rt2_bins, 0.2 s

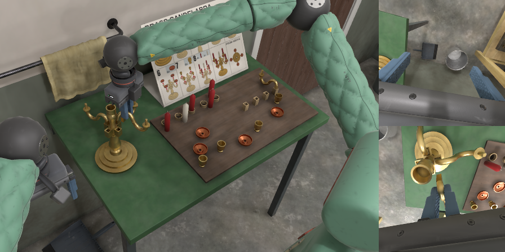R 707 151 220, -1 -1 -100, 36 -93 1, 11. L 498 471 300, 0 0 -100, 0 100 0, 110. Base. Camera 21 532 1019, 50 -46 -74, -62 -79 7

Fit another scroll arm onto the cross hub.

0 129 132 121 129 129 121 255 128 127 128 128 128 128 0 128 128 128
